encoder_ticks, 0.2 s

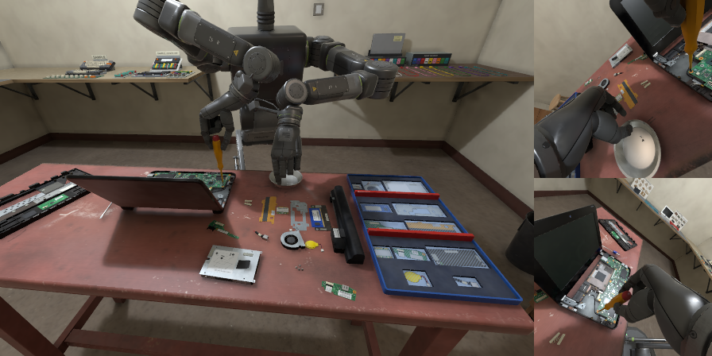R joints 126 18 -124 88 102 -107 164, 516 -209 141, 3 -11 -99, -26 -96 10, 8, tips 15 30 124, 16 60 126, 7 45 63, -10 43 56, -22 41 51. L joints 90 16 -90 95 47 -71 65, 550 -47 43, 0 0 -100, -94 34 0, 9, tips 15 -30 125, 15 -64 126, 6 -43 75, -10 -40 66, -21 -39 60. Torso joints 175. Base. Camera 1098 -164 399, -83 12 -54, 16 99 -2
3479,2256,634,3049,3207,825,3913,8,15,30,124,16,60,126,7,45,63,-10,43,56,-22,41,51,3076,2232,1028,3126,2586,1245,2788,9,15,-30,125,15,-64,126,6,-43,75,-10,-40,66,-21,-39,60,175,0,0,2048

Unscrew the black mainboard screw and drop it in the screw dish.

3479,2258,634,3049,3205,826,3911,0,16,39,122,17,51,124,7,45,63,-10,43,56,-22,41,51,3076,2232,1028,3126,2586,1245,2788,9,15,-29,124,15,-64,126,6,-44,74,-10,-39,66,-21,-39,59,175,0,0,2048
